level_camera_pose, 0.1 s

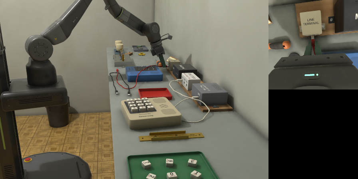R 175 397 1593, 35 94 4, 10 0 -100, 11. Base. Camera 1242, 0 33 94, 100 0 0
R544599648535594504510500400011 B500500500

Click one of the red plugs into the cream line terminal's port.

R545599648535594504510501400000
